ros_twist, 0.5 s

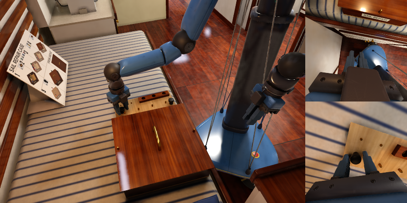R 379 -567 760, 0 0 -100, -90 43 0, 37. L 396 -24 904, 20 -28 -94, -82 -57 0, 14. Base. Camera 954 -131 1484, -65 -30 -70, -36 93 -7

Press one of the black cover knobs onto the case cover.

right_twist: {linear: {x: -0.001, y: -0.003, z: 0.001}, angular: {x: 0.00, y: 0.00, z: 0.00}}
right_gripper: {position: 0.000}
left_twist: {linear: {x: 0.000, y: 0.000, z: 0.000}, angular: {x: 0.00, y: 0.00, z: 0.00}}
left_gripper: {position: 0.014}
cmd_vel: {linear: {x: 0.000, y: 0.000}, angular: {z: 0.000}}
